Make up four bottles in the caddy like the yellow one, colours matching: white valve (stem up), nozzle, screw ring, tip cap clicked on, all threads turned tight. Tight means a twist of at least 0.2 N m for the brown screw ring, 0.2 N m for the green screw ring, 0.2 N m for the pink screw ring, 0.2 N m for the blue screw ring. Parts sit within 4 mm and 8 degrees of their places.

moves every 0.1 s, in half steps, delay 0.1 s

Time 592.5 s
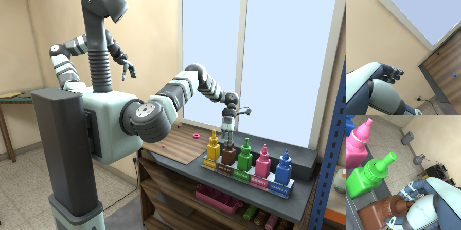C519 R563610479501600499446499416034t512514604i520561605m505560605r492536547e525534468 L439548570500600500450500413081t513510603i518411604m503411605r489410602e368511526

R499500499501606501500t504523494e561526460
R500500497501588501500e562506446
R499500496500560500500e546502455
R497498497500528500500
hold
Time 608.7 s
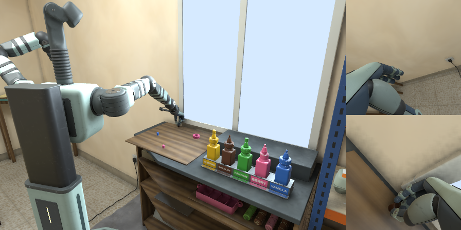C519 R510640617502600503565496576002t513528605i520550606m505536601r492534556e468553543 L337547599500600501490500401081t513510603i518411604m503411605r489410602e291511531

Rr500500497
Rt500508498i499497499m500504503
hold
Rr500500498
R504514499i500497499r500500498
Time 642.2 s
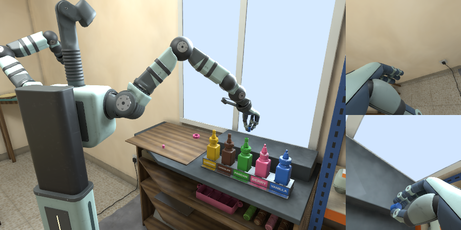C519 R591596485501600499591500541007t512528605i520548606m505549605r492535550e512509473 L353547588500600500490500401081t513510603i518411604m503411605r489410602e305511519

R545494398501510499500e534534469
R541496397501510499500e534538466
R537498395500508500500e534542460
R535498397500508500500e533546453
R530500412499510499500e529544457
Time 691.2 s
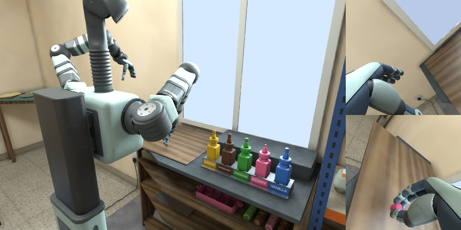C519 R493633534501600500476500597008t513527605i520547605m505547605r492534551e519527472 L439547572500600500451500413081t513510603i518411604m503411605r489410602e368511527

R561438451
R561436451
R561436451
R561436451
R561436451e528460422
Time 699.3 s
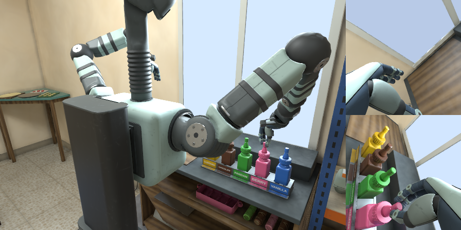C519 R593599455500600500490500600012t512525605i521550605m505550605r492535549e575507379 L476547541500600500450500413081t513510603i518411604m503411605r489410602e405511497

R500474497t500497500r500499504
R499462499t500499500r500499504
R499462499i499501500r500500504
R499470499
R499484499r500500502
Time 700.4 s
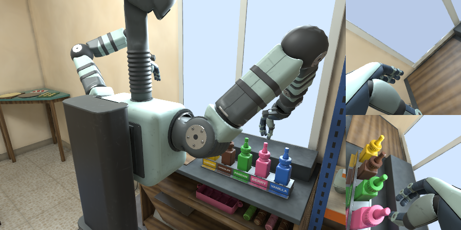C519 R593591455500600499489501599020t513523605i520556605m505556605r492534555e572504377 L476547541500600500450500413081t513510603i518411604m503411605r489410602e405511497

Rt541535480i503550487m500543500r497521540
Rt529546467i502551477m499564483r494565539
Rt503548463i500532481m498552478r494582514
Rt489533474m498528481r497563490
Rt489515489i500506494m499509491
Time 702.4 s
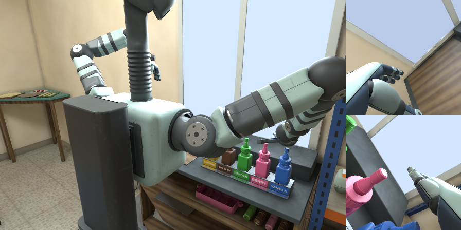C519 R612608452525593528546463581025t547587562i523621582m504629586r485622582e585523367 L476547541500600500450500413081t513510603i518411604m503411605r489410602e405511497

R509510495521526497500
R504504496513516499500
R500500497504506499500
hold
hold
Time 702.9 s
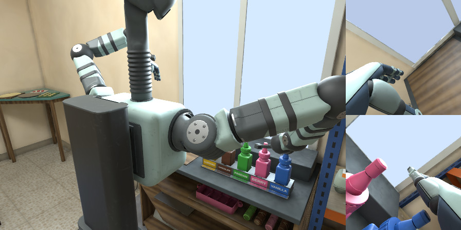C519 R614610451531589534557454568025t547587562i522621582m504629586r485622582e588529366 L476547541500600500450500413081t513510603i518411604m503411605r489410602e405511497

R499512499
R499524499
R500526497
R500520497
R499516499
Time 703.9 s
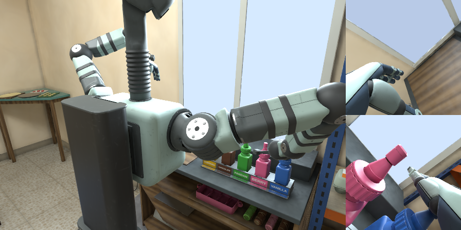C519 R613616451531589534558454568025t547587562i522621582m504629586r485622582e590533369 L476547541500600500450500413081t513510603i518411604m503411605r489410602e405511497

R502530496
hold
hold
R503518497
R503506497503498497500
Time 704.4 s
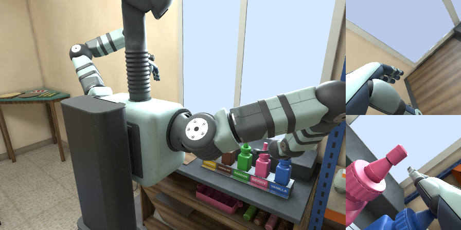C519 R613616451530590532558456568025t547587562i522621582m504629586r485622582e590532369 L476547541500600500450500413081t513510603i518411604m503411605r489410602e405511497

R504492499
R501480499506500497500e496502481
R499470499e494494479
R497466497
R497478497
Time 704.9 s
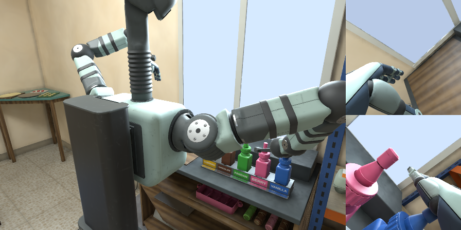C519 R614612451531589534557454568025t547587562i522621582m504629586r485622582e588530365 L477547541500600500450500413081t513510603i518411604m503411605r489410602e405511497

hold
hold
R500498500
hold
R494496500
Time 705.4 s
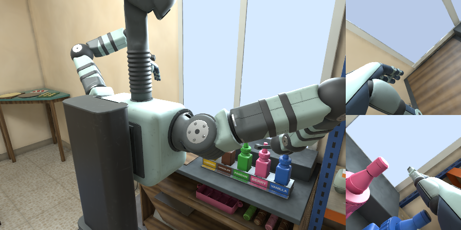C519 R614610451531589535557454568025t547587562i522621582m504629586r485622582e588530365 L477547541500600500450500413081t513510603i518411604m503411605r489410602e405511497

R480494511
R466492526
R449496539
R437498547
R445502543
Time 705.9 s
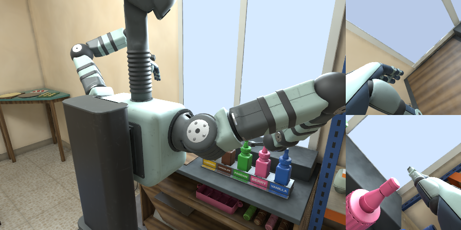C519 R606609458531588535557453568025t547587562i522621582m504629586r485622582e588526376 L476547541500600500450500413081t513510603i518411604m503411605r489410602e405511497

R458504531
R478502515
R491500503
hold
hold
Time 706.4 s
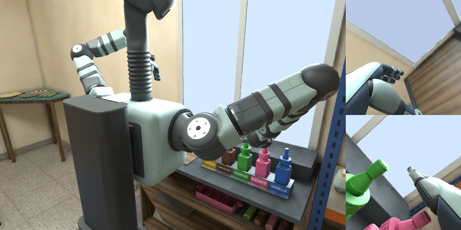C519 R598609464532588535557453568025t547587562i522621582m504629586r485622582e588525384 L476547541500600500450500413081t513510603i518411604m503411605r489410602e405511497

hold
hold
R501500499
hold
hold
R500498497
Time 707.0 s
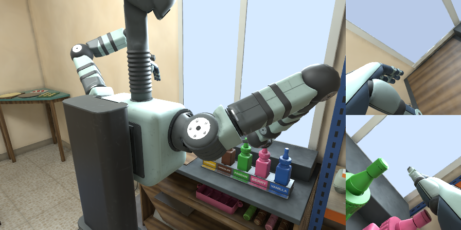C519 R599610464531588535557453568025t547587562i522621582m504629586r485622582e588525384 L476547541500600500450500413081t513510603i518411604m503411605r489410602e405511497

hold
hold
R499512499
R499522499
R501524499
R501518499
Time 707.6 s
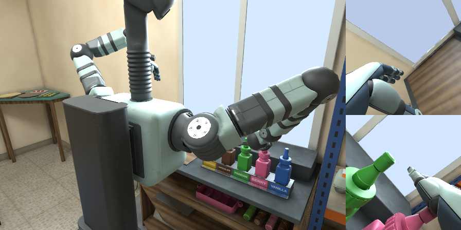C519 R599613464531588535557453568025t547587562i522621582m504629586r485622582e589528386 L476547541500600500450500413081t513510603i518411604m503411605r489410602e405511497

R497518497
R497516497499500501500
R499520496
R500524497
R502528496499500501500
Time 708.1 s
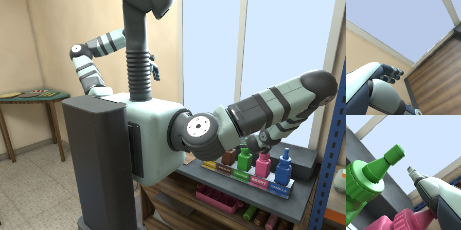C519 R598615464531589534557454568025t547587562i522621582m504629586r485622582e590529387 L475547541500600500450500413081t513510603i518411604m503411605r489410602e405511497

R503530497
hold
R501528499
hold
hold
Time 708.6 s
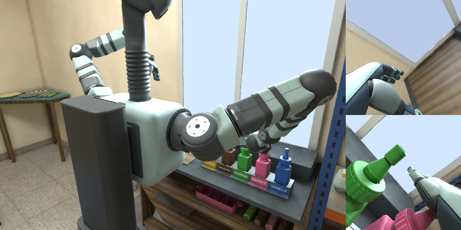C519 R598616464529589534559455567025t547587562i522621582m504629586r485622582e589529387 L476547541500600500450500413081t513510603i518411604m503411605r489410602e406511497

hold
R503516497
R504504496502498496500
R503492500e503506492
R500478503507498496500
R499468501
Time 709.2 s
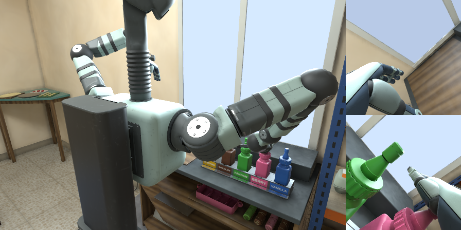C519 R599615463530590532558456568025t547587562i522621582m504629586r485622582e589528386 L476548541500600500450500413081t513510603i518411604m503411605r489410602e405511497

R497466500
R497478500
hold
hold
hold
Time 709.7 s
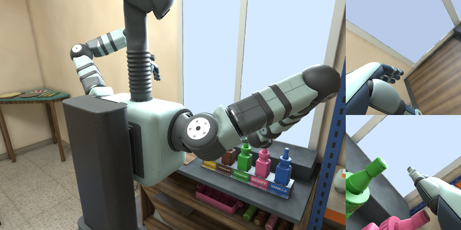C519 R599609464531588535557453568025t547587562i522621582m504629586r485622582e588525383 L476547541500600500450500413081t513510603i518411604m503411605r489410602e405511497

R483494511
R464492525e491486549
R446494542e484488580
R439498549e478496602
R445502543e476506598
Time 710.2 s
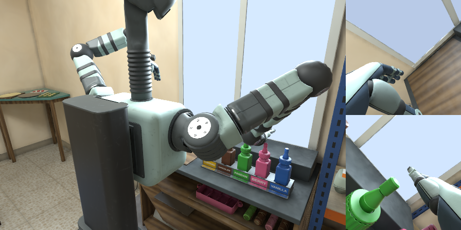C519 R591608471531588536556452568025t547587562i522621582m504629586r485622582e585523399 L476547541500600500450500413081t513510603i518411604m503411605r489410602e405511497

R461504531e481512577
R481502512e488510543
R494500500
hold
hold
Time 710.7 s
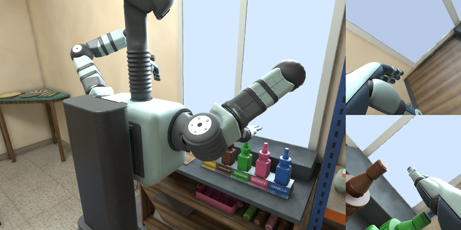C519 R583609477531588537556452568025t547587562i522621582m504629586r485622582e582524409 L476547541500600500450500413081t513510603i518411604m503411605r489410602e405511497

hold
hold
R500512497
R500522497
R499524496
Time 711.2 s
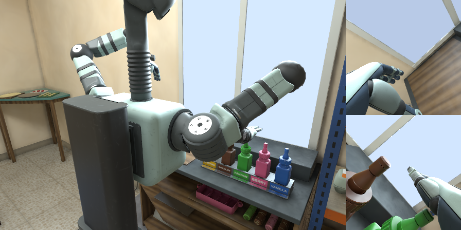C519 R584611477531588536556452568025t547587562i522621582m504629586r485622582e583526410 L476547541500600500450500413081t513510603i518411604m503411605r489410602e405511497

R499520496
R499518496499500501500
R499516499
R497520497
R499524496499500501500
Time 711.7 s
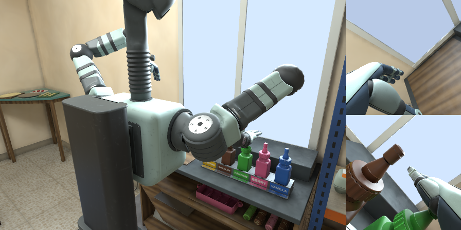C519 R583615477531588536556453568025t547587562i522621582m504629586r485622582e583528412 L476547541500600500450500413081t513510603i518411604m503411605r489410602e405511497

R502526496
R500528494
R500528494
R502528496501500501500
hold
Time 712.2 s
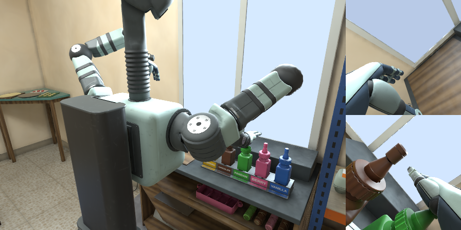C519 R583615476530589534557455569025t547587562i522621582m504629586r485622582e583528412 L475547541500600500450500413081t513510603i518411604m503411605r489410602e405511497

hold
R499516496504500499500
R500504497
R500492500
R499478499506500497500
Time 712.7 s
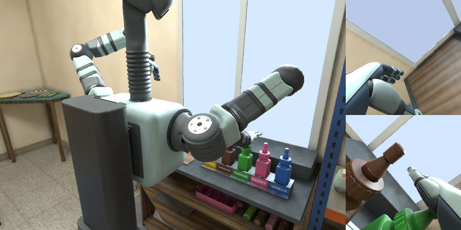C519 R584615476530589534557455569025t547587562i522621582m504629586r485622582e583528411 L477548541500600500450500413081t513510603i518411604m503411605r489410602e406511497

R496468496
R496466496
R497480497
hold
hold
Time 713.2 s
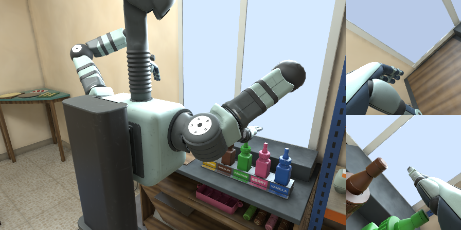C519 R584609476531588535557453568025t547587562i522621582m504629586r485622582e582525409 L476547541500600500450500413081t513510603i518411604m503411605r489410602e405511497

hold
R483496511
R464492525e478506553
R446492542501498499500
R437498550e435502595
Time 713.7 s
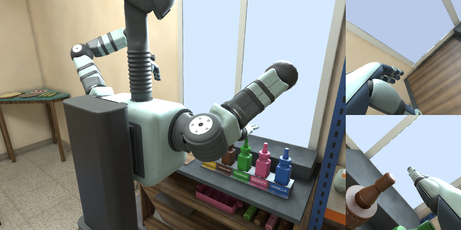C519 R577608482531588536556452568025t547587562i522621582m504629586r485622582e577526420 L476547541500600500450500413081t513510603i518411604m503411605r489410602e405511497

R445502543e426494585
R461504528e435492560
R481502512e461494531
Re487498509
R502500496
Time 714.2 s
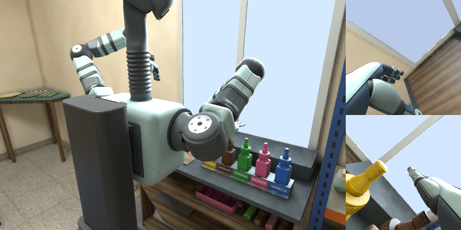C519 R568609489531588537555452568025t547587562i522621582m504629586r485622582e564524433 L476547541500600500450500413081t513510603i518411604m503411605r489410602e405511497

R500500497
R499502499
R497512497e493504510
R497522494e484504518
R499524496501500501500e484508518
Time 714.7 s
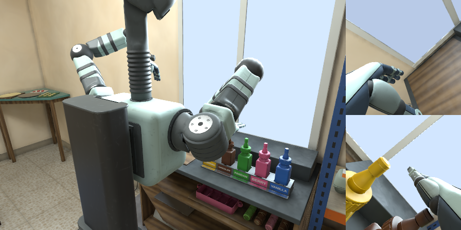C519 R568611489530588537555452568025t547587562i522621582m504629586r485622582e562525435 L476547541500600500450500413081t513510603i518411604m503411605r489410602e405511497

R500520497e497512511
R502518496
R500518494499500501500
R499520496
R500524494499500501500
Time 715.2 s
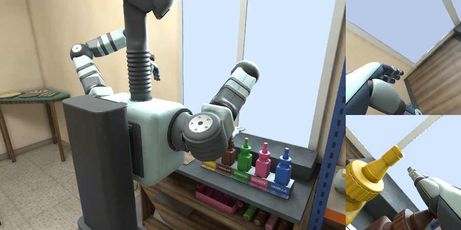C519 R567615489529588536556453569025t547587562i522621582m504629586r485622582e561527437 L476547541500600500450500413081t513510603i518411604m503411605r489410602e405511497

R503526494
R503528494
R504528496
hold
hold
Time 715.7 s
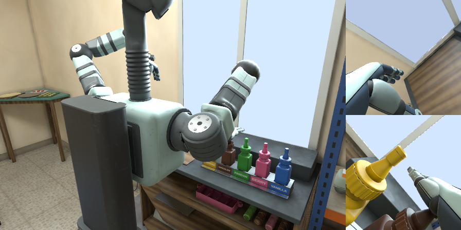C519 R567615489528589535556455570025t547587562i522621582m504629586r485622582e562526436 L476547541500600500450500413081t513510603i518411604m503411605r489410602e405511497

hold
hold
hold
R507516496
R507504496506502497500
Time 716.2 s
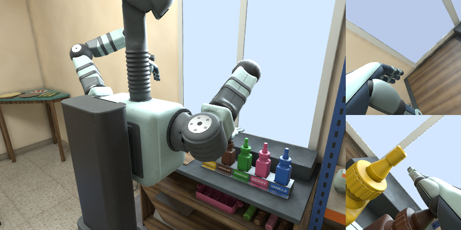C519 R567615489528590534556456570025t547587562i522621582m504629586r485622582e562526436 L476547541500600500450500413081t513510603i518411604m503411605r489410602e406511497

R507490499507502496500
R504478499
R503468497
R500468497
R499480499503500497500
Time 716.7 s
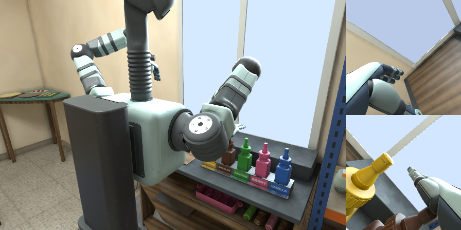C519 R568610489529588536556453568025t547587562i522621582m504629586r485622582e561522434 L476547541500600500450500413081t513510603i518411604m503411605r489410602e405511497

hold
hold
hold
hold
hold
R500498494
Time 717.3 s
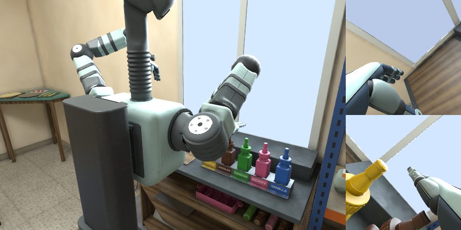C519 R568609489530588537556452568025t547587562i522621582m504629586r485622582e560522435 L476547541500600500450500413081t513510603i518411604m503411605r489410602e405511497

R500498494
R500500494
hold
hold
hold
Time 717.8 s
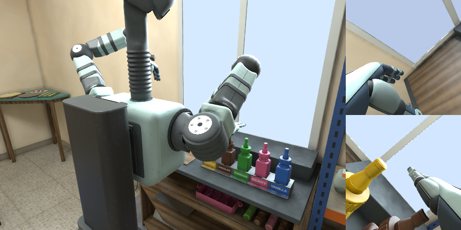C519 R568609489530588537556452568025t547587562i522621582m504629586r485622582e561522434 L476547541500600500450500413081t513510603i518411604m503411605r489410602e405511497

R499478496
R500456494
R502432485
R502416473
R501410463e513440417
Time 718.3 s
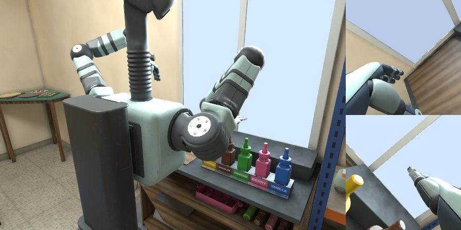C519 R569598487530588537556452568025t547587562i522621582m504629586r485622582e561515429 L476547541500600500450500413081t513510603i518411604m503411605r489410602e405511497

R502414460
R504428463
R503444470
R502470482
hold
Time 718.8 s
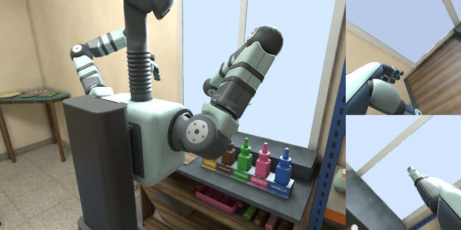C519 R570579478531588537556452568025t547587562i522621582m504629586r485622582e563501406 L476547541500600500450500413081t513510603i518411604m503411605r489410602e405511497

hold
hold
R500498497
hold
hold
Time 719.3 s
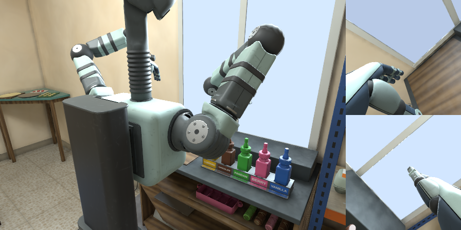C519 R570579479531588537556452568025t547587562i522621582m504629586r485622582e563501406 L476547541500600500450500413081t513510603i518411604m503411605r489410602e405511497

hold
hold
hold
hold
hold
